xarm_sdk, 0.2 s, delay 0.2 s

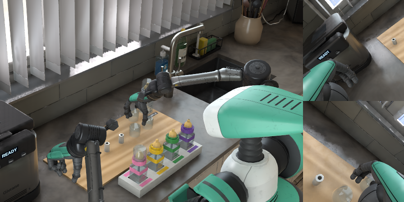R 619 -178 90, 0 0 -100, 100 0 0, 60, tips 15 9 124, 23 84 125, 7 84 125, -10 40 66, -21 39 59. L 428 335 223, -1 0 -100, -100 -1 1, 34, tips 15 -22 124, 23 -71 125, 6 -71 125, -10 -40 66, -22 -39 59. Base. Camera -411 1057 1131, 53 -68 -51, -76 -64 7
right.set_servo_cartesian([619.1, -178.3, 90.0, 179.8, -0.2, 89.8])
right.set_gripper_position(531)
right.move_thumb(14.5, 9.1, 124.1)
right.move_index(23.5, 84.2, 125.1)
right.move_middle(6.5, 83.8, 124.7)
right.move_ring(-9.6, 40.2, 65.8)
right.move_little(-21.4, 39.4, 59.3)
left.set_servo_cartesian([427.8, 335.4, 223.1, 179.6, 0.0, -89.2])
left.set_gripper_position(300)
left.move_thumb(14.5, -22.1, 124.3)
left.move_index(23.3, -71.3, 125.3)
left.move_middle(6.1, -70.8, 125.2)
left.move_ring(-9.9, -40.3, 66.0)
left.move_little(-21.5, -39.5, 59.2)
base.move(0.0, 0.0, 0.0)

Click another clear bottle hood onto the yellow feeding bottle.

right.set_servo_cartesian([624.2, -183.6, 79.6, 179.4, -0.1, 89.7])
right.set_gripper_position(532)
right.move_thumb(14.6, 8.9, 124.1)
right.move_index(23.4, 84.4, 125.1)
right.move_middle(6.6, 84.0, 124.7)
right.move_ring(-9.6, 40.0, 65.2)
right.move_little(-20.9, 39.7, 58.5)
left.set_servo_cartesian([427.6, 335.8, 222.9, 179.6, -0.1, -89.3])
left.move_thumb(14.7, -21.5, 124.4)
left.move_index(23.3, -71.2, 125.3)
left.move_middle(6.0, -71.2, 125.2)
left.move_ring(-9.9, -40.4, 66.1)
left.move_little(-21.3, -39.5, 59.2)
base.move(0.0, 0.1, 0.0)
